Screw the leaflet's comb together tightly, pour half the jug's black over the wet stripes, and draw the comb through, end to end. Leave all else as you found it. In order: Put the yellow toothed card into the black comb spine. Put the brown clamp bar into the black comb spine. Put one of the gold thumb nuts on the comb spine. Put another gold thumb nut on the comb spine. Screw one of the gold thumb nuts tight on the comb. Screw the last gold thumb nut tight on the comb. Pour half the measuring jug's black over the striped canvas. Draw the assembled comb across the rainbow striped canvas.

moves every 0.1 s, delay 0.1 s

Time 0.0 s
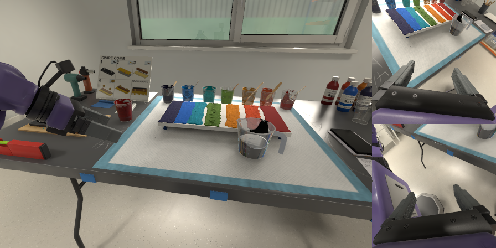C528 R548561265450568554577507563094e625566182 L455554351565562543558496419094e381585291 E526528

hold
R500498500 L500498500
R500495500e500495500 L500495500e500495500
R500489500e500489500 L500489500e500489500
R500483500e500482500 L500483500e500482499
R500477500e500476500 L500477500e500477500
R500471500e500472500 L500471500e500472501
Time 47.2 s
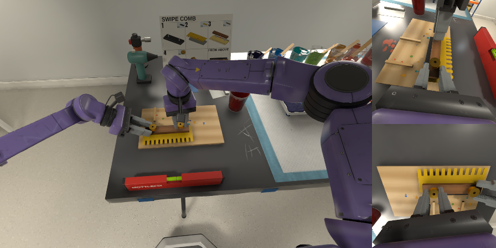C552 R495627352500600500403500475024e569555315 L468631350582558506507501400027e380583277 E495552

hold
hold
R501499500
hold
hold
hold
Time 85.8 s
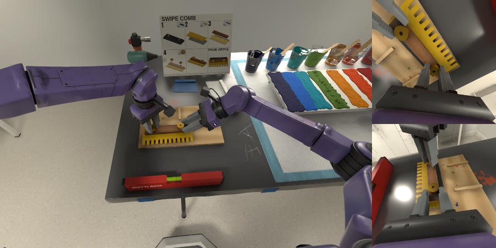C552 R498630352418557493492500600027e604596298 L471629350500600500424500435023e411548297 E495552

R500500500 L500500500500574500500
L500500500500569500500
L500500500500550500500
hold
hold
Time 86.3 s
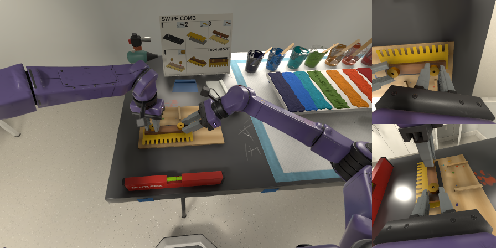C552 R498630352418557493492500600027e604596298 L471629350500600500403500523023e411548297 E495552

hold
hold
hold
L500500500500498500511
L500500500500493500500
L500500500500472500500
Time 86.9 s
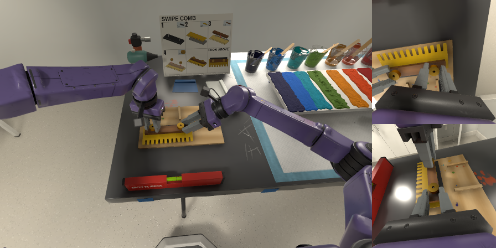C552 R498630352418557494492500600027e604596298 L471629350500600500403500526034e411548297 E495552

L500500500500450500500e502497500
L500500500500433500500
L500500500500427500500
L500500500500425500500
L500500500500425500500
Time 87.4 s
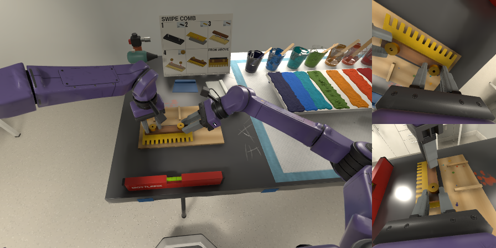C552 R498630352418557494492500600027e604596298 L471630350500600500414500450034e412547297 E495552

L500500500500424500500
L500500500500424500500
L500500500500424500500
L500500500500424500500
L500500500500424500500
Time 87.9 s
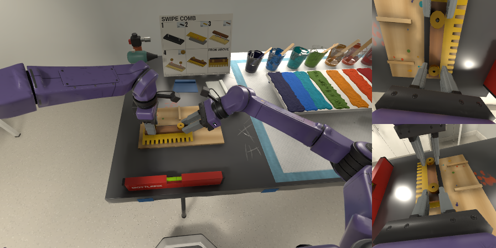C552 R498630352418557494492500600027e604596298 L471630350500600500506500400034e412548297 E495552

L500500500500424500500
L500499500500425500500
L500499500500425500500e501497499
L500500500500424500500
L500500500500424501500
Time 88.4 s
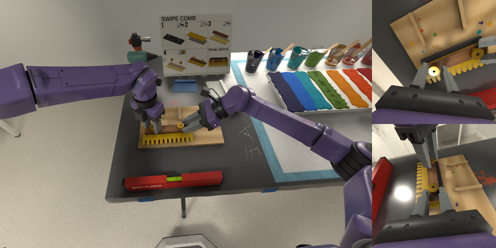C552 R498630352418557494492500600027e604596298 L471629350500600500592500461034e411548297 E495552

L500500499500424500500
L500500500500424500500
L500500500500424500500
L500500500500424500500
L500500500500425500500
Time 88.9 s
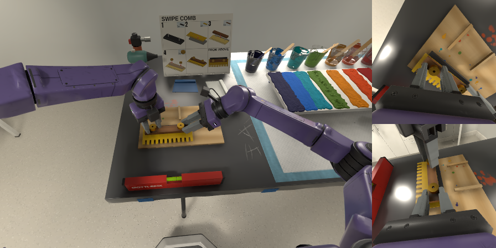C552 R498630352418557494492500600027e604596298 L471629350500600500576500565034e411547297 E495552

L500500499500425500500
L500500499500424500500
L500500500499424500500
L500500500499424500500e502498500
L500500500500428500500
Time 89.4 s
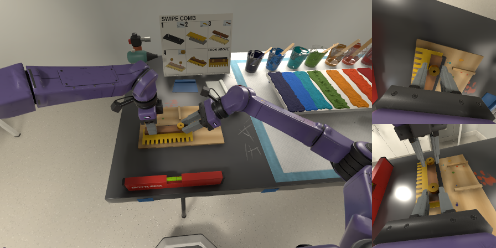C552 R498630352418557494492500600027e604596298 L471629350500600500476500597034e411547297 E495552

L500500500500449500500
L500500500500473500500
hold
hold
hold
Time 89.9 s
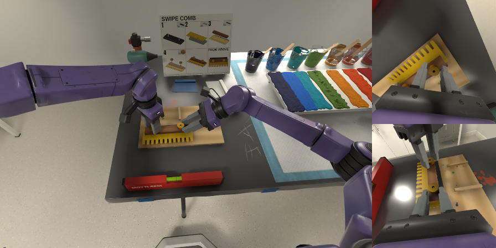C552 R498630352418557494492500600027e604596298 L471629350500600500428500569034e412547297 E495552

L500500500500500500500
hold
L500500500500501500466
L500500500500503500500
L500500500500517500500
L500500500500539500500
L500500500500559500500
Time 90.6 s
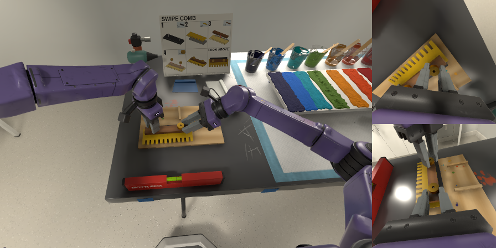C552 R498630352418557494492500600027e604596298 L471629350500600500435500576025e412547297 E495552

L500500500500571500500
L500500500500575500500
L500500500500576500500
L500500500500576500500
L500500500500576500500
